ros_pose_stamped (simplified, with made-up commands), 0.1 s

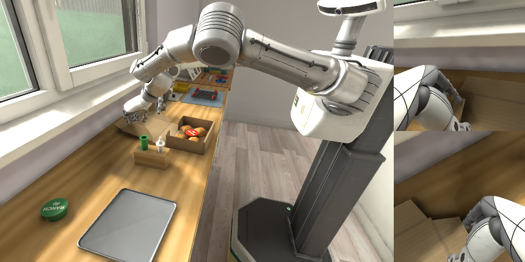R 764 -71 36, -7 66 -75, 43 -66 -62, 22, tips 14 24 134, 16 78 135, 7 47 81, -11 43 71. L 782 115 75, 9 -38 -92, -85 -51 12, 23, tips 14 -24 134, 16 -79 136, 6 -47 80, -11 -43 71. Base. Camera 400 825 468, 15 -86 -48, -98 -21 7
right_pose: {position: {x: 0.7641, y: -0.0710, z: 0.0361}, orientation: {x: -0.909, y: -0.219, z: -0.048, w: 0.352}}
right_gripper: {position: 0.0223}
right_thumb: {thumb_x: 0.0142, thumb_y: 0.0238, thumb_z: 0.1341}
right_index: {index_x: 0.0160, index_y: 0.0780, index_z: 0.1352}
right_middle: {middle_x: 0.0069, middle_y: 0.0466, middle_z: 0.0806}
right_ring: {ring_x: -0.0108, ring_y: 0.0431, ring_z: 0.0710}
left_pose: {position: {x: 0.7823, y: 0.1152, z: 0.0747}, orientation: {x: 0.859, y: -0.472, z: 0.134, w: 0.145}}
left_gripper: {position: 0.0225}
left_thumb: {thumb_x: 0.0142, thumb_y: -0.0242, thumb_z: 0.1341}
left_index: {index_x: 0.0155, index_y: -0.0794, index_z: 0.1363}
left_middle: {middle_x: 0.0064, middle_y: -0.0466, middle_z: 0.0796}
left_ring: {ring_x: -0.0108, ring_y: -0.0433, ring_z: 0.0710}
base: {forward: 0.0000, left: 0.0000, turn_left: 0.000}

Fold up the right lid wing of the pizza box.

right_pose: {position: {x: 0.7641, y: -0.0703, z: 0.0364}, orientation: {x: -0.909, y: -0.219, z: -0.048, w: 0.352}}
right_gripper: {position: 0.0215}
right_thumb: {thumb_x: 0.0141, thumb_y: 0.0232, thumb_z: 0.1341}
right_index: {index_x: 0.0162, index_y: 0.0757, index_z: 0.1350}
right_middle: {middle_x: 0.0069, middle_y: 0.0471, middle_z: 0.0801}
right_ring: {ring_x: -0.0109, ring_y: 0.0438, ring_z: 0.0706}
left_pose: {position: {x: 0.7814, y: 0.1082, z: 0.0729}, orientation: {x: 0.814, y: -0.538, z: 0.130, w: 0.176}}
left_gripper: {position: 0.0212}
left_thumb: {thumb_x: 0.0145, thumb_y: -0.0236, thumb_z: 0.1341}
left_index: {index_x: 0.0159, index_y: -0.0764, index_z: 0.1361}
left_middle: {middle_x: 0.0062, middle_y: -0.0468, middle_z: 0.0799}
left_ring: {ring_x: -0.0108, ring_y: -0.0433, ring_z: 0.0711}
base: {forward: 0.0001, left: 0.0000, turn_left: 0.000}
